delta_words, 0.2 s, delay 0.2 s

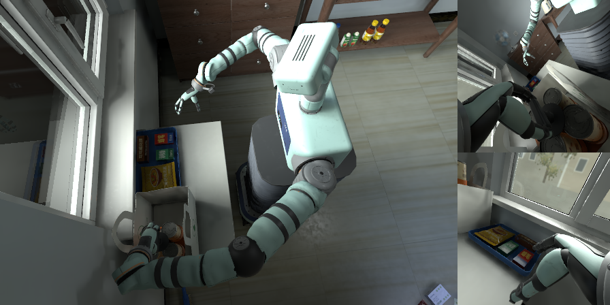R -189 1119 660, -3 87 -50, -96 -17 -24, 81, tips 12 -8 104, 18 86 105, 4 87 105. L -234 925 71, 0 100 -1, 4 -1 -100, 56, tips 13 -5 105, 18 -73 105, 4 -74 105. Base. Camera 1277, 0 93 37, 100 0 0

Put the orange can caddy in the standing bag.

R right 1 tipaway 0t500500501i500501500m500500500 L right 2 down 87 near 9 tipaway 0 close 15t501467494i499523497m500512498 B500500500
